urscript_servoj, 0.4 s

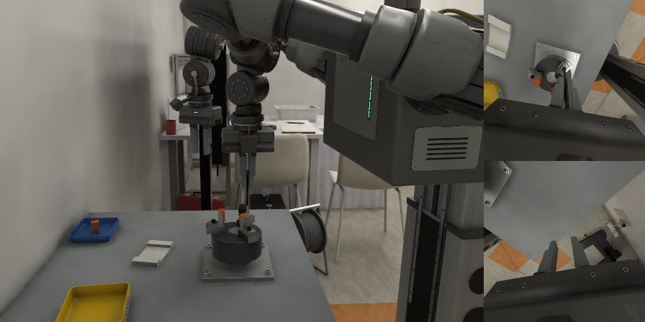R joints 124 51 -128 127 -69 11 107, 420 -350 202, 0 0 -100, 82 -57 0, 26. L joints 110 -18 -101 108 -67 13 123, 328 -97 181, 0 -1 -100, -100 7 0, 4. Torso joints 724. Base. Camera 460 784 457, -13 -96 -25, -99 13 0
servoj([2.1727, 0.8821, -2.2311, 2.2236, -1.2126, 0.1890, 1.8614]) # right
rq_move(194) # right
servoj([1.9229, -0.3067, -1.7688, 1.8914, -1.1703, 0.2197, 2.1444]) # left
rq_move(245) # left
set_torso([0.724])
set_base([0.000, 0.000, 0.0000])

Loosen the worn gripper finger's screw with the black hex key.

servoj([2.1723, 0.8832, -2.2315, 2.2247, -1.2123, 0.1875, 1.8614]) # right
servoj([1.9961, -0.3252, -1.8440, 1.8785, -1.0532, 0.2670, 1.1167]) # left
rq_move(255) # left
set_base([0.000, 0.000, 0.0003])
